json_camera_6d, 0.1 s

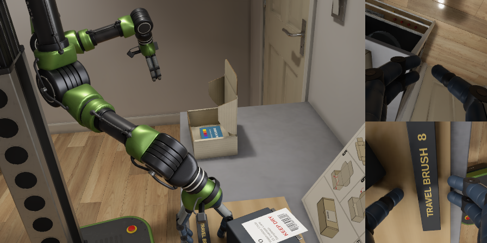R 52 265 810, 8 89 44, -100 9 0, 57, tips 0 -38 145, 12 36 147, -12 35 146. L -111 -187 1408, 25 91 34, -21 -29 93, 14, tips 0 16 146, 12 -15 147, -12 -16 147. Base. Camera 1423, -9 -88 -47
{"right": {"position": [0.052, 0.265, 0.810], "rotation": [0.037, 0.443, -0.896, -0.996, 0.091, 0.005], "gripper": 0.057, "thumb": [0.000, -0.038, 0.145], "index": [0.012, 0.036, 0.147], "middle": [-0.012, 0.035, 0.146]}, "left": {"position": [-0.111, -0.187, 1.408], "rotation": [-0.945, 0.304, -0.118, -0.209, -0.288, 0.935], "gripper": 0.014, "thumb": [0.000, 0.016, 0.146], "index": [0.012, -0.015, 0.147], "middle": [-0.012, -0.016, 0.147]}, "base": [0.000, 0.000, 0.000]}

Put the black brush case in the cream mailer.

{"right": {"position": [0.050, 0.266, 0.811], "rotation": [0.037, 0.443, -0.896, -0.996, 0.085, 0.000], "gripper": 0.034, "thumb": [0.000, -0.023, 0.142], "index": [0.012, 0.026, 0.145], "middle": [-0.012, 0.025, 0.144]}, "left": {"position": [-0.111, -0.187, 1.407], "rotation": [-0.945, 0.304, -0.119, -0.209, -0.287, 0.935], "gripper": 0.014, "thumb": [0.000, 0.015, 0.145], "index": [0.012, -0.015, 0.146], "middle": [-0.012, -0.015, 0.147]}, "base": [0.000, 0.000, 0.000]}
